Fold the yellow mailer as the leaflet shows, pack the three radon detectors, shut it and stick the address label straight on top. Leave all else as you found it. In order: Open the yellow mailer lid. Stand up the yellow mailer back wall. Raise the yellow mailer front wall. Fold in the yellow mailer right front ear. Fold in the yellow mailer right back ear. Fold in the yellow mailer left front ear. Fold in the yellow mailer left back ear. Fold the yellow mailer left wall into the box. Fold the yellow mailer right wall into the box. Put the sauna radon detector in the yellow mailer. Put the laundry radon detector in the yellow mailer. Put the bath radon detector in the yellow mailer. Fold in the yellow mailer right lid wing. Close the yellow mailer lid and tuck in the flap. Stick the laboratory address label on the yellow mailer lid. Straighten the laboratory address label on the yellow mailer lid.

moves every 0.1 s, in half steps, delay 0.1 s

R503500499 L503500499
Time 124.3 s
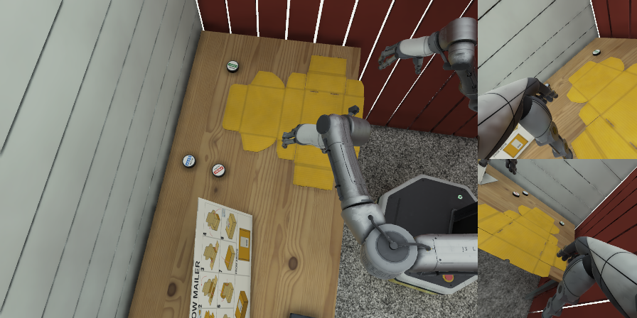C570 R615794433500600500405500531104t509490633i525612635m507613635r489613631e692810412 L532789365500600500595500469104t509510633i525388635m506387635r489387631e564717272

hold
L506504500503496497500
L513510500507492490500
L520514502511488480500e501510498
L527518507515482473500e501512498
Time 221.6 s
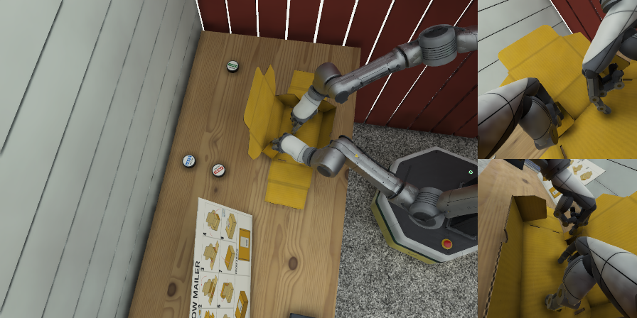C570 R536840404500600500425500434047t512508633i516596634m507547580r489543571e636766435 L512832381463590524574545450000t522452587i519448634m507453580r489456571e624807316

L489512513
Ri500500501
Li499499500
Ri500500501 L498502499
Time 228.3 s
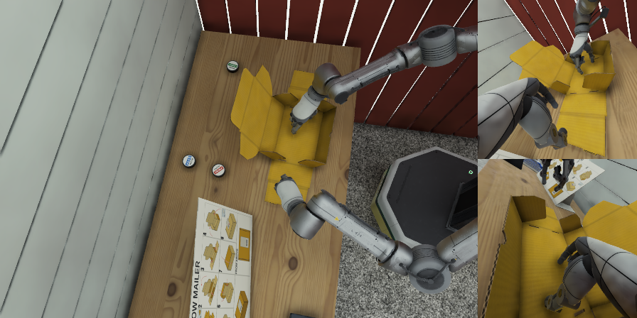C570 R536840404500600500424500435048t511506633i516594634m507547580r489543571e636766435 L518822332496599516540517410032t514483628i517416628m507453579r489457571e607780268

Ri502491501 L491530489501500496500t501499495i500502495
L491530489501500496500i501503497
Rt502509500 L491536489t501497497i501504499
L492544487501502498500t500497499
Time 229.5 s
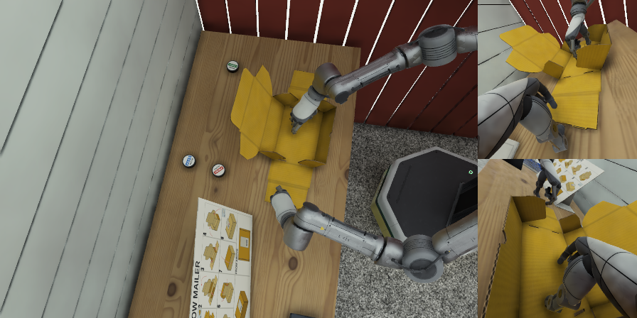C570 R536840404499600500424499435048t511506633i516594635m507547580r489543571e636766435 L515840328500598518540517410024t515477622i517421623m507453580r489457571e606783274

R509526505
R509528505t502510500
Ri502490500
hold
hold
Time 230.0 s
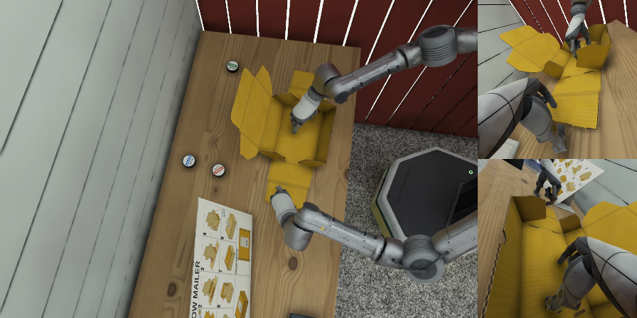C570 R536840404499600500424500435048t511506633i516594634m507547580r489543571e636766435 L515840328500598518540517410024t515477622i517421623m507453580r489457571e605783275

hold
Rt502511501
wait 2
L499508502
L499516502
L501520503
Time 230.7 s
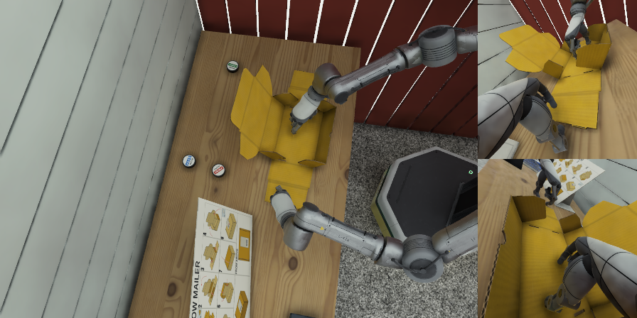C570 R536840404500600500424500435048t511506633i516594634m507547580r489543571e635766435 L515841328500598518540517410024t515477622i517421623m507453580r489457571e605783275

L501518504
Rt502512500i502490501 L501512511
L503506516
L506504521
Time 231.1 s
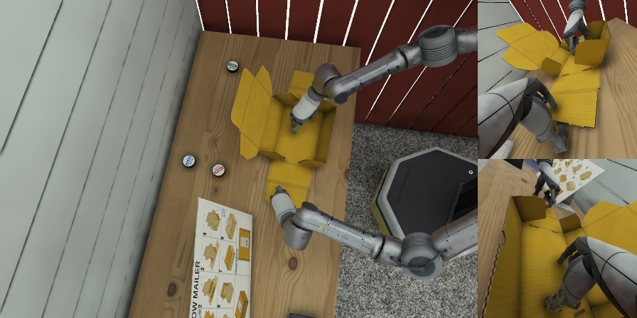C570 R536840404499600500424500435048t511506633i516594635m507547580r489543571e636766435 L515843330500598518540517410024t515477622i517421623m507453580r489457571e605784277

L505504518t500500501
L502502513
hold
hold
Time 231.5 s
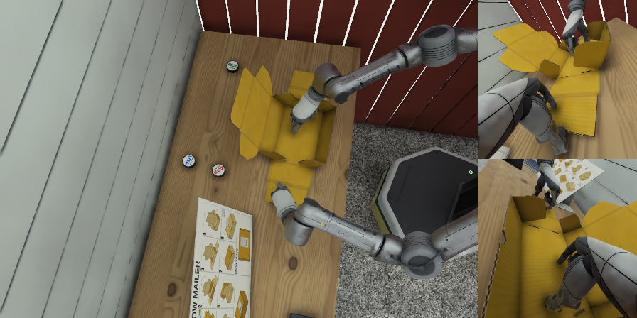C570 R536840404499600500424499435048t511506633i516594635m507547580r489543571e636766435 L516843332500598518540516410026t515480622i517421623m507453580r489457571e606784277

Lt501497500
Lt501496500
L501500503
Ri501490500 L501492503t501495500
Rt502512500 L501486503
L501480504t501495499
L501476509t501495499
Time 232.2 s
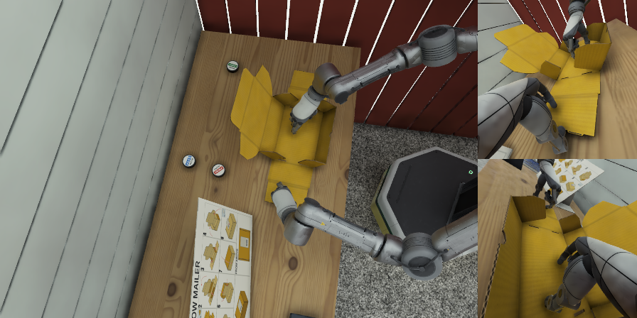C570 R536840404499600500424500435048t511506633i516593635m507547580r489543571e636766435 L516841332500598518540517410025t515479623i517421623m507453580r489457571e606784276

Rt502513500 L502470513
L504464520t501494499
L506460527498500499500
Ri502491500 L508460534496500501500t501493499
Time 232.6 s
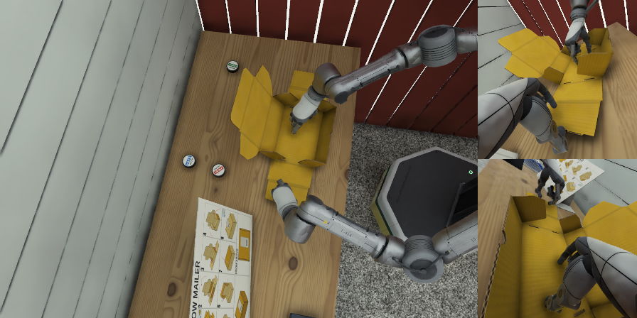C570 R536840404499600500424500434048t511506633i516593635m507547580r489543571e636766435 L516834334500598518540516410026t515479623i517421623m507453580r489457571e606782274

L508464540491500503500
L513470546487502508500
L513476550486506512500t502493499
L515484553486510512500
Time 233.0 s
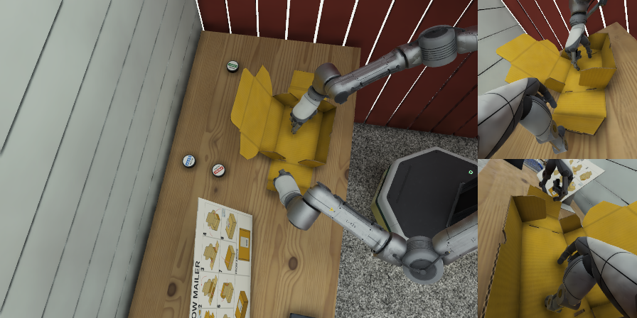C570 R536840404500600500424500435048t511507633i516594634m507547580r489543571e635766435 L518826341496599510538511408024t515478622i517421623m507453580r489457571e605782274

L515492553484512512500t501496499
Rt502513501 L515506551484516512500i500501500
L516516547485518514500t500500501
Ri501489501 L515522538487516515500t500499501i500502500
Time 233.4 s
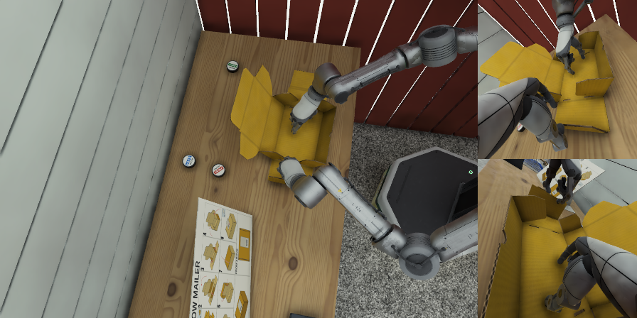C570 R536840404500600500424500435047t512507633i516594634m507547580r489543571e635766435 L521825350487599499528503404021t516475621i517422623m507453580r489457571e603782278

L514524530487516513500t500495500i500505499m500500498r500500498
Rt502512500 L510524520491514510500t501494499i501505499m500500496r500500497
L506522513493512508500t501492498i501506498r500500497
L503514499496508505500t501492499i501506499m500500497r500500497
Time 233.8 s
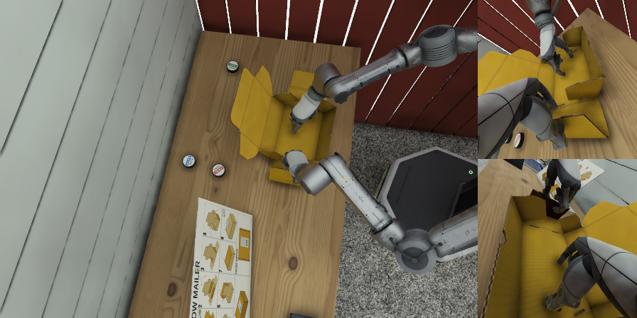C570 R536840404500600500424500434047t511507634i516594635m507547580r489543571e635766435 L523829355478597493518497402016t516472622i518427622m507453577r489456569e603784280

Ri502490500 L499506485497506501500t501492499i501506499m500500497r500500497
L495500477500504500500t500494499m500500497r500500497
L495500475500504500500t500494499i500505499m500500497r500500497
Rt502511500 L495500475503506499500t500492499i501506499m500500497r500499497
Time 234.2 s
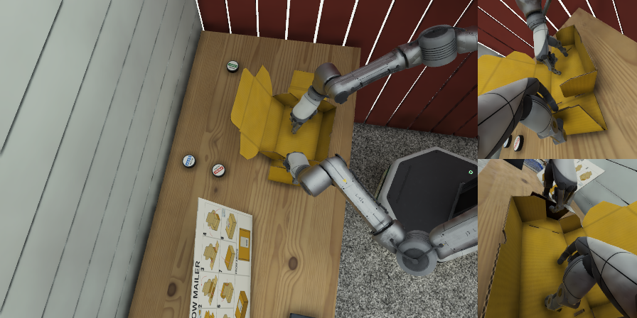C570 R536840404500600500424500435047t511507634i516594635m507547580r489543571e635766435 L523830352476597493514496401006t517465620i519433621m507453574r489456565e603782277

Ri501490500 L495500475504508499500t500496500i501503500m500500497r500499497
L498500474504508499500t500495499i501504499m500500497
L502500475504508501500t499495498i500503498m500499498r500499498
L500500485t500491498i501508498m500499498
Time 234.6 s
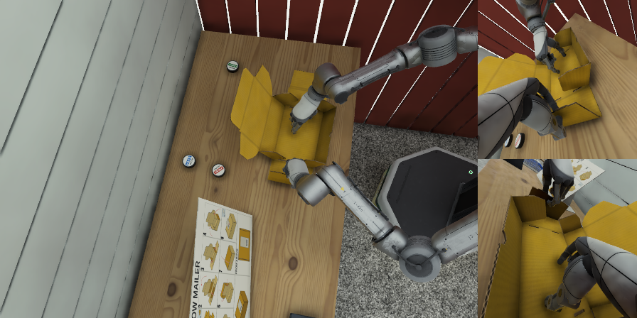C570 R536840404500600500424500435047t511507634i516593635m507547580r489543571e635766435 L522830346476597496508498400000t518460620i520439620m507453570r489455562e604780273

L501500496t500492498r500499499
Lt499496500i500503500m500499499r500499499
L500502500t500494499i500504499
Lt500494499i501505499
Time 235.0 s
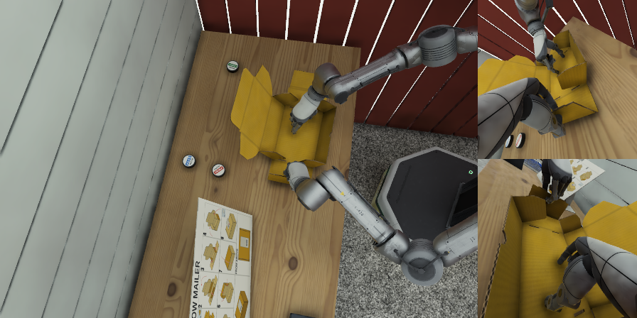C570 R536840404500600500424500434047t511507634i516594634m507547580r489543571e635766435 L523829345476597498507499400000t518458621i520441621m507451568r489454560e605780272

L499498502t500493498i501506498
Ri502490500 L501480511496500499500t500492497i501507497
Rt502511500 L503462522492500499500t501491497i501508497
L505452531490500499500t501491497
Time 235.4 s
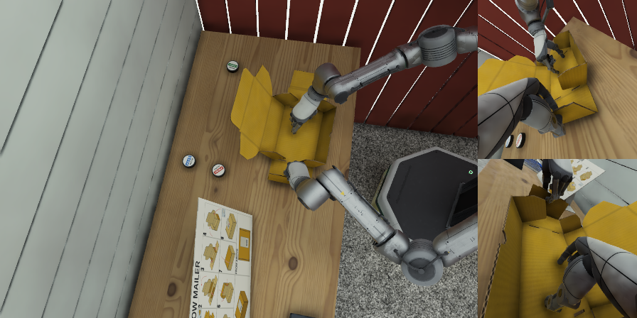C570 R536840404500600500424500434047t511507634i516593634m507547580r489543571e635766435 L523827346476597496507498400000t518457621i520441622m507451568r489454560e603778272

L507452538492500499500t501490496i502509496
L509458543492500499500t501488495i502510494
L509462549492500499500t501488495
L512470554492500499500t501487495i502511494
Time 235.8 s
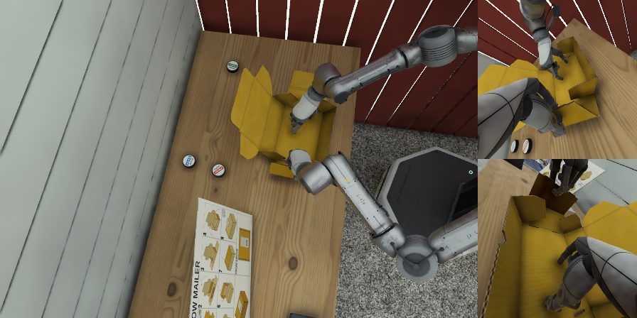C570 R535840404500600500424500435048t511506633i516593634m507547580r489543571e635766435 L525817354477597490507491401000t518457622i520442622m507451568r489454560e598776277

L513480559492500499500t501487495
L514488561492498499500t501487495
L513494563494498500500t501487494
L513502563494500498500t501487494i501512493
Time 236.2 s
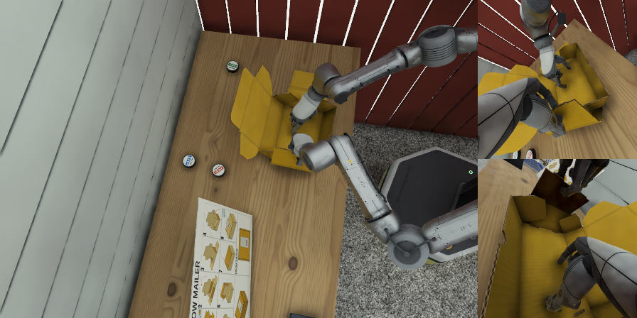C570 R536840404500600500424500435048t511506633i516593634m507547580r489543571e635766435 L527813365477596483507485401000t518457622i521441623m507451568r489454560e594775286

L514508561494500498500
L513512557494500500500
L511512545496500501500t501489496i500510494
Rt502512500 L502506507500500500500t500496499i500504498
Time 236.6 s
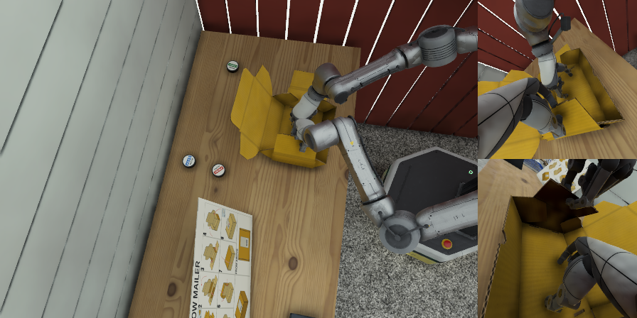C570 R536840404500600500424500435047t511507633i516594634m507547580r489543571e635766435 L530814376477595479507480402000t518458621i521440624m507451568r489454560e591776295

L492498466506500500500t500500501i501500500
L485496441509500499500t500501500i501499500
L485498436511500499500t500499500i500500499e518502449
L484500445508498501500t500500499i500500499
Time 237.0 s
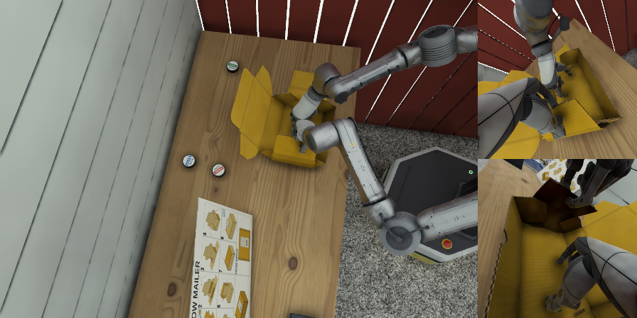C570 R536840404500600500424500435047t511507633i516594634m507547580r489543571e636766435 L529813370477596482506483402000t518460622i521439624m507451568r489454560e593775287

Ri501490501 L487504454506498500500t500501500i500499500
L489504463508498501500t499505500i500495500
L489498469511496499500t500502500i500498500
L488482477518490497500t500504500i500496500m500501502r500501502
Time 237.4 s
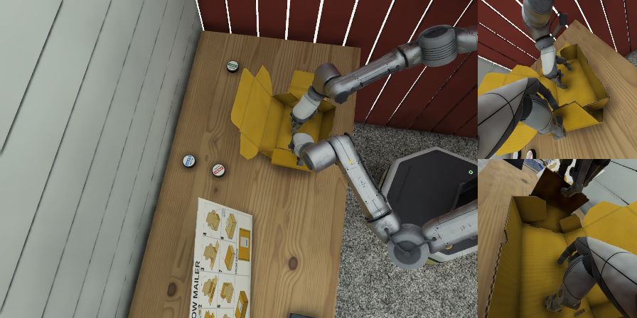C570 R536840404499600500424500435047t511507633i516594635m507547580r489543571e636766435 L526813361477597488508489401002t518462622i521437623m507451568r489454560e597776280

L488466486525484495500t500502500i499498500m500501504r500502504
Ri501490500 L489464488528482497500t499505500i498494500m500500506r500501506
L488468484530482499500t499502500i498498500m500500507r500501506
L487480475531482502500t499505500i498495500m500500506r500501506
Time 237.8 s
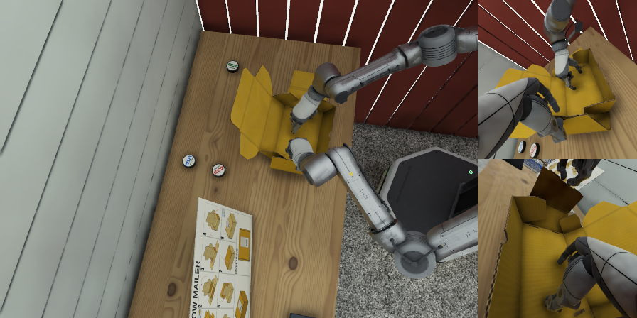C570 R536840404499600500424499434047t511507633i516594635m507547580r489543571e636766435 L524806358480598503519507402008t517466622i519432623m507452573r489455565e601777275

L487488469530482503500t499503500i499498500m500501505
L486494464529482507500t499506500i499495500m500500502r500500503
L488498465527484509500t499506500i499495500m500500502
L492502479517490505500t499504500r500500501
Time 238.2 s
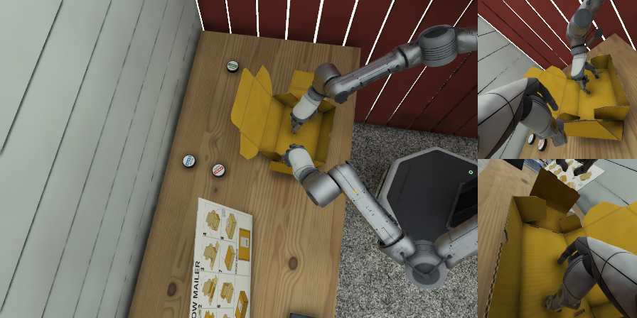C570 R536840404499600500425500434047t511507633i516594635m507547580r489543571e636766435 L521803351475594521530528409015t516471622i518428623m507453579r489456571e610783268

L496502492
Li500499500
hold
R509524505
